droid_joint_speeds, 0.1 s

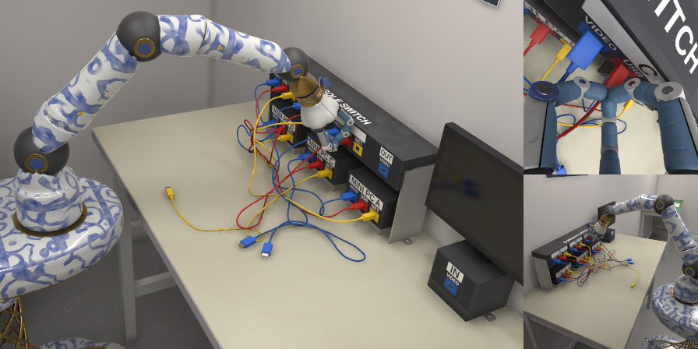R joints 25 34 14 77 -7 37 65, 702 -171 172, 54 -9 -84, 18 -96 22, 2, tips 0 -14 133, 6 2 131, -6 1 134. Torso joints 497. Base. Camera -130 -1223 909, 43 72 -53, 88 -47 7

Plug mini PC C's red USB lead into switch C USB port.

[0.18, -0.40, 0.07, 0.67, 0.09, -0.15, -0.14, 1.00, 0.000, 0.000, 0.000, 0.000, 0.000, 0.000, 0.000, 0.000, 0.000, 0.001, 0.000, 0.000, 0.00]
